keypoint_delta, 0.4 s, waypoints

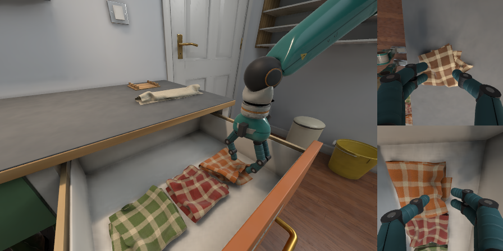R 156 274 295, 1 100 -1, 62 -1 -79, 38, tips 0 -28 145, 12 27 146, -12 27 147. L -497 58 134, -1 100 0, -64 -1 77, 44, tips 0 31 146, 12 -30 147, -12 -30 147. Base. Head -38 28. Camera 342, 0 47 88, 100 0 0

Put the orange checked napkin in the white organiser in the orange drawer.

R499468500498500503504500496t500500500i500500500m500500500 L500500500503501497497501503t500500500i500500500m500500500 B500500500 E502499
